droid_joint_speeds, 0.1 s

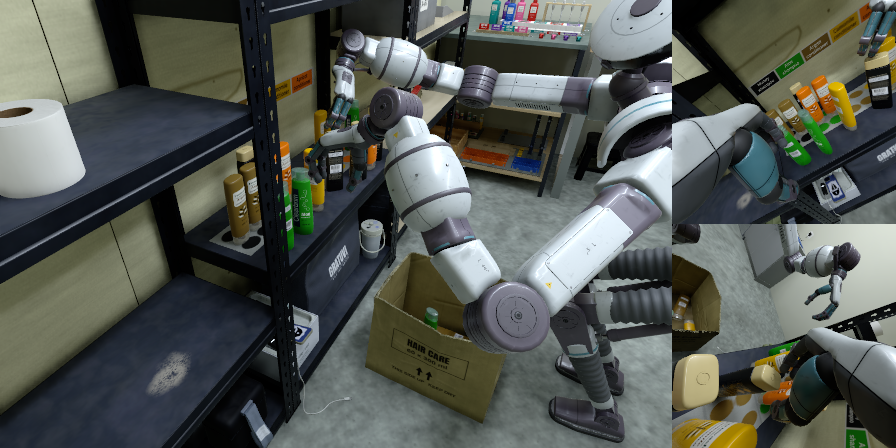R joints 124 14 -54 48 101 -88 -100, 990 10 833, 36 27 -90, -57 82 2, 51, tips 22 23 153, 30 94 155, 5 94 154. L joints 84 56 -16 117 51 -89 31, 781 379 845, 15 0 -99, -99 1 -15, 60, tips 21 -17 153, 30 -98 154, 6 -98 154. Torso joints 165. Base. Camera 350 1212 1339, 38 -74 -55, -89 -46 0

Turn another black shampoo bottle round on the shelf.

[0.15, -0.11, -0.25, -0.28, 0.26, -0.29, -0.45, 0.57, 0.000, 0.000, 0.000, 0.000, 0.000, 0.000, 0.000, 0.000, 0.000, 0.01, 0.00, 0.00, 0.01, 0.00, -0.01, 0.00, 0.49, 0.000, 0.000, 0.000, 0.000, 0.000, 0.000, 0.000, 0.000, 0.000, 0.001, 0.000, 0.000, 0.00]
